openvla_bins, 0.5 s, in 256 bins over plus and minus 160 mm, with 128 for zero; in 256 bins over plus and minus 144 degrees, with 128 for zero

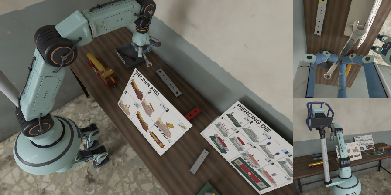R -28 -231 815, -6 48 87, -92 32 -24, 8, tips 0 -20 132, 6 4 132, -7 4 132. Base. Camera 930, 6 -48 -88

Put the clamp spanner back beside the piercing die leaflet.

128 128 128 128 128 128 0 128 128 128 128 128 128 128 128 128 133 60 128
